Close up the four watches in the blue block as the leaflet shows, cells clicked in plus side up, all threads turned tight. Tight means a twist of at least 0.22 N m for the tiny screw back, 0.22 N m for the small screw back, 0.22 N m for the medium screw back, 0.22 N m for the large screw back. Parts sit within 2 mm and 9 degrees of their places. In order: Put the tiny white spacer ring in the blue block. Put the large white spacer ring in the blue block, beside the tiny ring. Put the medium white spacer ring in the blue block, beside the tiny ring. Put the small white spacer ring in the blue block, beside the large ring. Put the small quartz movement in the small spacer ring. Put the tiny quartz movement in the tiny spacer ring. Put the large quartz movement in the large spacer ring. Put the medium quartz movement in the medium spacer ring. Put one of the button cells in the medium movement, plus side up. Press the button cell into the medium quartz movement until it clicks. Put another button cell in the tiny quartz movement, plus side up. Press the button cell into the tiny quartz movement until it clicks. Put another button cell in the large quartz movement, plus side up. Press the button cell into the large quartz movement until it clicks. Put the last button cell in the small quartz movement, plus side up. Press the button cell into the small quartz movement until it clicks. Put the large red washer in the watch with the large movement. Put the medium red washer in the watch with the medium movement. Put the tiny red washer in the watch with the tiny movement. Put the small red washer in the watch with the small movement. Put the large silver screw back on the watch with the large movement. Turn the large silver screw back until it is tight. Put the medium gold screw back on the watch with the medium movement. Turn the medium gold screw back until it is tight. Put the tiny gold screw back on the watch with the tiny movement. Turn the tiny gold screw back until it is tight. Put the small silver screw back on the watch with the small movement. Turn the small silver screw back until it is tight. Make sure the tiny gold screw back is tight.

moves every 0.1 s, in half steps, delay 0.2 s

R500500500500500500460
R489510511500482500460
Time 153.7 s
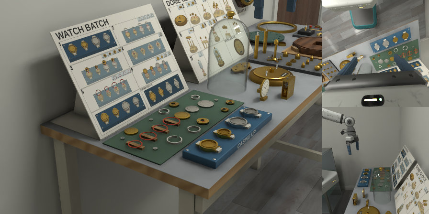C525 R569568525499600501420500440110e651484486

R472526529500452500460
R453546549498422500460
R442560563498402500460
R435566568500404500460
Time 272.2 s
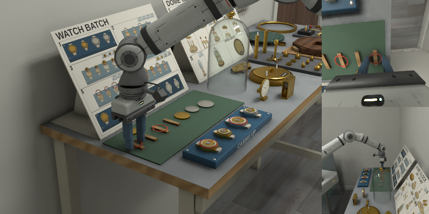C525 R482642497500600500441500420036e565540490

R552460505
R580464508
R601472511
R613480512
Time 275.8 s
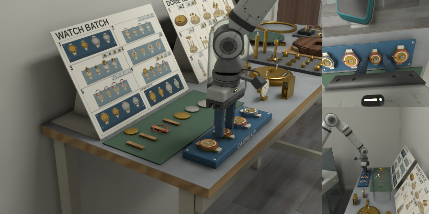C525 R538637502500600500441500420043e595504493

R472474511
R447480521
R419490534
R402498540
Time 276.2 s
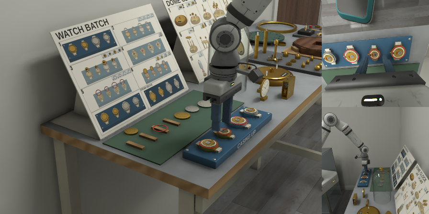C525 R535632503500600500441500420047e596504493

R394506543
R394512541
R404518538
R417524532
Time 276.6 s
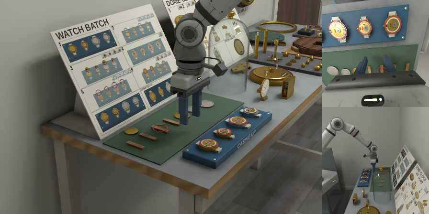C525 R517632511500600500440500420048e586512497

R440526525
R462526515
R483516506
hold
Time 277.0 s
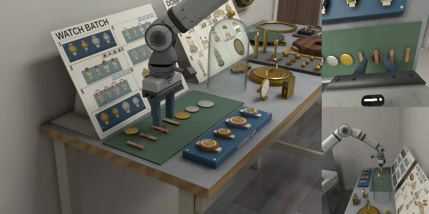C525 R500637518501600500441500420048e575525501

hold
hold
R500508500
R500516500
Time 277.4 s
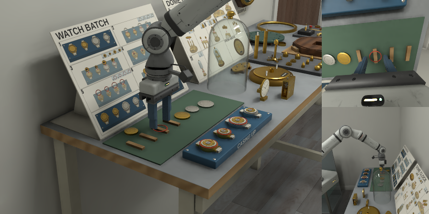C525 R498639519500600500441500420048e573528501

R502516500
R502512500
hold
hold
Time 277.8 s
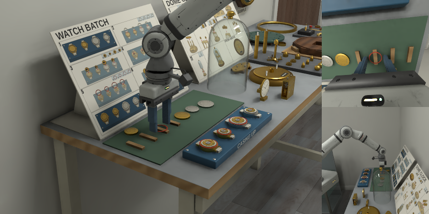C525 R498641519500600500441500420048e573529502

R500500500500500500495
hold
hold
R500500498500500500495
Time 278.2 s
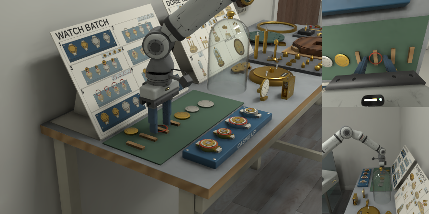C525 R498642519500600500441500420048e572529502

hold
R500500500500500500495
hold
hold
hold
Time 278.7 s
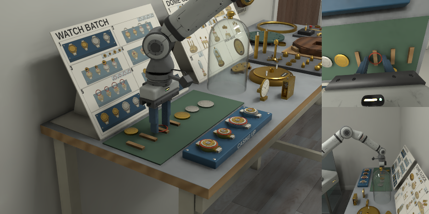C525 R498642519500600500441500420040e572529502

R500500498500500500505
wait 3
R500486500
R504474502
R523464507
R547464512
R574466518
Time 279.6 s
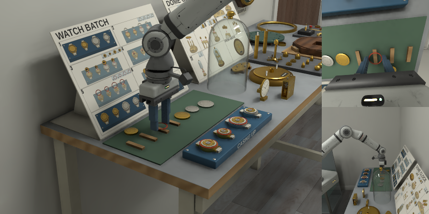C525 R498640519500600500441500420040e573528501

R594474522
R606480526
R608486526
R608492526
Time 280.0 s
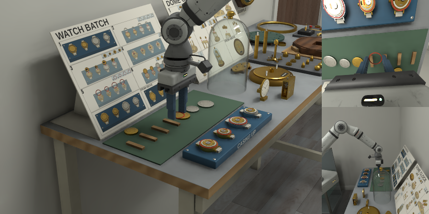C525 R512633522499600500440500420040e583517502

R608496524
R606498524
R606500526
R598502525
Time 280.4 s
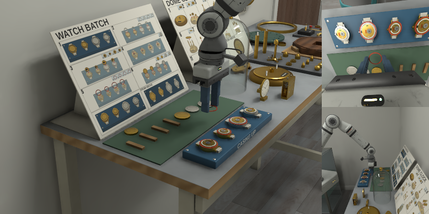C525 R535631527500600500441500420040e596506504

R586506521
R565508514
R545508510
R524504505
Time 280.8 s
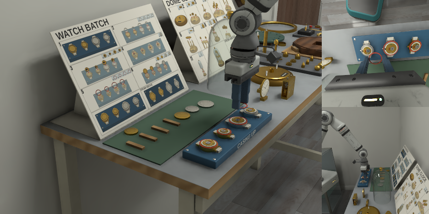C525 R555632531500600500441500420040e606499506

hold
hold
hold
R498508502495500493500
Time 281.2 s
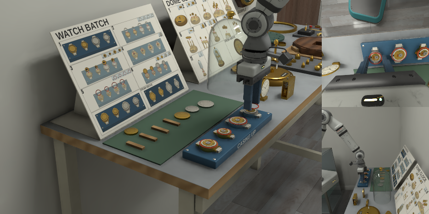C525 R561633532500600500441500420040e609498507

R498518502491500489500
R498518502493500491500
R500512500
R502504498502500502500
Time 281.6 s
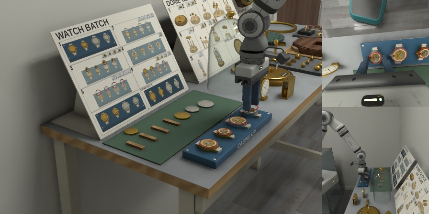C525 R561635533504600497441500420040e606500509

R502502498503500504500
R500502500505500507500
R502502498505500509500
R500502500505500507500
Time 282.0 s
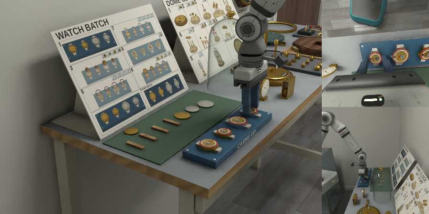C525 R561636533504600497441500420040e605501509

hold
hold
R500500500500500500510
R500500500500500500507
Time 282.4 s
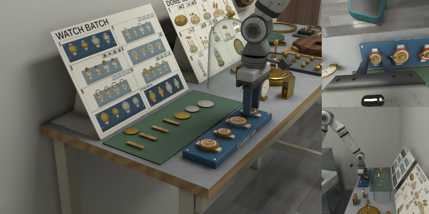C525 R561637533500600500441500420040e606500509

hold
hold
hold
hold
R500488500
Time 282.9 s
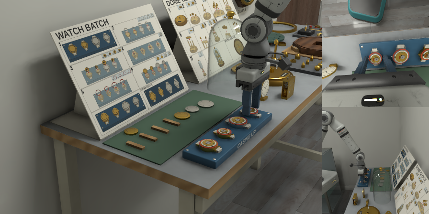C525 R561637533500600500441500420047e606500509

R498476502500496500509
R482474518500480500500
R461482535500462500500
R441492555498446500500
R429498566498436500500
